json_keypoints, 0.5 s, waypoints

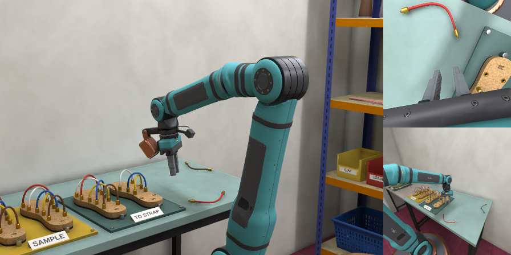R 424 -31 96, -12 -9 -99, -59 81 0, 24. Camera -980 1003 627, 77 -61 -21, -62 -79 1
{"arm": {"points": [438.3, -20.1, 214.4, 437.3, -48.3, 95.7, 411.1, -12.7, 95.7]}}

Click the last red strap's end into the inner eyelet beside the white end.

{"arm": {"points": [395.2, -101.7, 194.7, 381.3, -121.4, 75.1, 392.2, -78.5, 75.0]}}
